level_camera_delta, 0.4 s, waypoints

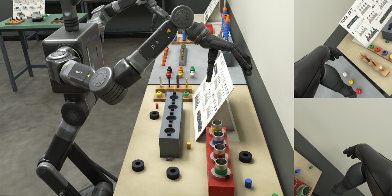R 223 400 889, 15 94 -31, 98 -18 -8, 96, tips 15 -12 123, 21 106 124, 4 106 125, -13 107 122, -28 104 102. L 49 490 1757, 0 100 0, -88 0 47, 96, tips 15 12 123, 21 -106 124, 4 -106 125, -13 -107 122, -28 -104 102. Base. Camera 832, -3 46 89, 100 7 0

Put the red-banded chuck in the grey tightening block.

R488541506537505517500t500500500r500500500l500500500 L500500500500500500500 B500500500
